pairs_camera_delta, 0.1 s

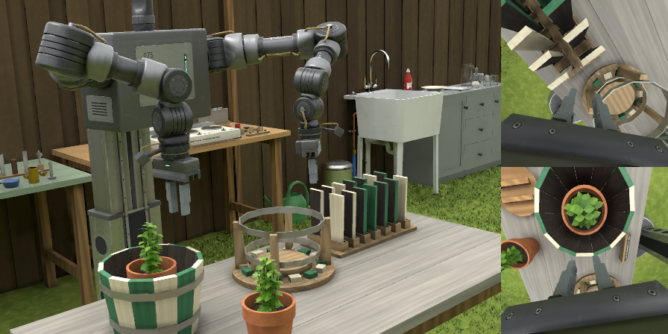R -165 96 1474, 5 97 22, -75 -10 65, 30. L 188 33 1890, 9 98 16, -18 18 -97, 30. Base. Camera 684, -4 -97 -22

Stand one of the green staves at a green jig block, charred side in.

R: position x=+0 y=+0 z=+0 | L: position x=+50 y=-5 z=+16 rotation rx=+2.5 ry=+13.9 rz=+3.0 | base forward=+0 left=+0 turn_left=+0.0
